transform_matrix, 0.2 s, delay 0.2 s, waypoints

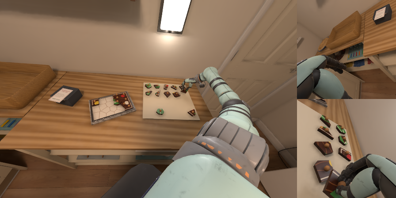R 337 -703 82, 0 0 -100, 99 17 0, 6, tips 13 29 104, 21 46 105, 5 49 105. L 375 416 303, 0 0 -100, -100 0 0, 81, tips 13 10 103, 18 -89 104, 3 -90 105. Base. Head -42 42. Camera 123 -57 578, 46 -50 -73, -67 -74 9
right matrix: -0.165 0.986 -0.001 0.337 0.986 0.165 0.002 -0.703 0.002 0.000 -1.000 0.082; gripper: 0.006; thumb: 0.013 0.029 0.104; index: 0.021 0.046 0.105; middle: 0.005 0.049 0.105
left matrix: -0.001 -1.000 -0.001 0.375 -1.000 0.001 0.001 0.416 -0.001 0.001 -1.000 0.303; gripper: 0.081; thumb: 0.013 0.010 0.103; index: 0.018 -0.089 0.104; middle: 0.003 -0.090 0.105
base: 0.000 0.000 0.000
head: -0.737 0.727

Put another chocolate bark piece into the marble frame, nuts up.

right matrix: -0.062 0.998 -0.001 0.403 0.998 0.062 0.005 -0.638 0.005 -0.001 -1.000 0.089; gripper: 0.000; thumb: 0.014 0.039 0.101; index: 0.019 0.042 0.103; middle: 0.005 0.044 0.103
left matrix: -0.001 -1.000 -0.001 0.375 -1.000 0.001 0.000 0.416 0.000 0.001 -1.000 0.303
head: -0.736 0.727
